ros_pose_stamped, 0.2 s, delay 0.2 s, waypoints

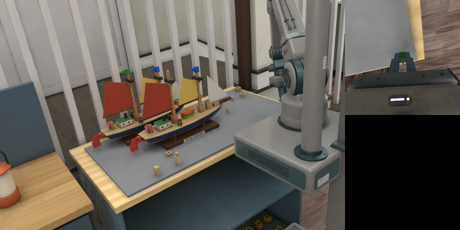R 370 -290 52, -20 4 -98, -21 -98 0, 15. Base. Camera -567 868 703, 78 -46 -42, -55 -82 -13
pose: {position: {x: 0.3699, y: -0.2897, z: 0.0521}, orientation: {x: -0.989, y: 0.104, z: 0.104, w: 0.009}}
gripper: {position: 0.0153}
base: {forward: 0.0000, left: 0.0000, turn_left: 0.000}

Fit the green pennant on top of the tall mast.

pose: {position: {x: 0.3868, y: -0.2340, z: 0.1295}, orientation: {x: -0.981, y: 0.167, z: 0.097, w: 0.013}}
gripper: {position: 0.0000}
